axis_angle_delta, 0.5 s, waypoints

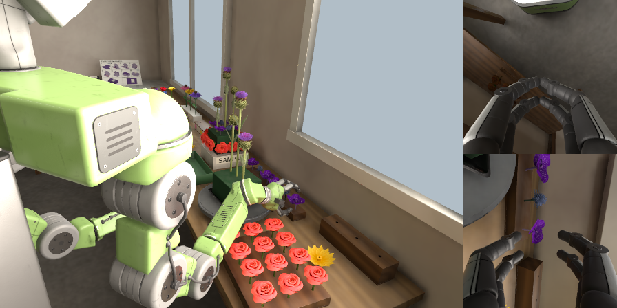R 699 -322 956, 81 -41 -41, 36 -18 91, 58, tips 19 -37 146, 18 37 147, -18 38 147, -18 -37 147. L 466 56 704, 13 -19 -97, 6 98 -19, 0, tips 18 7 146, 18 -6 146, -18 -6 146, -18 7 146. Base. Camera -257 -477 1530, 85 35 -40, 40 -92 4

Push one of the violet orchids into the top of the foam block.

right position: 0.8 0.1 -0.6; rotation: 0.07 -0.08 -0.99 0.1; gripper: 4.1; thumb: 0.0 0.9 0.0; index: 0.0 -0.9 0.0; middle: 0.0 -0.9 0.0; ring: 0.0 0.9 0.0
left position: 0.0 0.0 0.0; thumb: 0.0 -0.2 -0.1; index: 0.0 0.3 -0.1; middle: 0.0 0.3 -0.1; ring: 0.0 -0.4 -0.1
base: 0.0 0.0 0.0
